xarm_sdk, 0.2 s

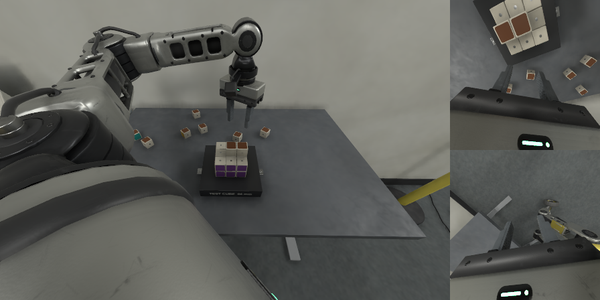R 339 -325 1011, 0 0 -100, -94 -34 0, 51. L 397 304 969, -1 0 -100, -18 98 0, 50. Base. Head 46 47. Camera 96 57 1248, 48 49 -73, 72 -70 0
right.set_servo_cartesian([339.3, -324.9, 1011.2, -180.0, -0.2, -69.9])
right.set_gripper_position(390)
left.set_servo_cartesian([397.1, 304.4, 969.1, 179.9, -0.5, -169.4])
left.set_gripper_position(389)
base.move(0.0, 0.0, 0.0)
head.move(45.7, 47.0)

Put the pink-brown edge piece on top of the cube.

right.set_servo_cartesian([339.3, -324.9, 1011.1, -180.0, -0.2, -69.9])
left.set_servo_cartesian([448.7, 302.9, 968.1, 179.7, -0.1, -147.4])
base.move(0.0, -0.1, 0.0)
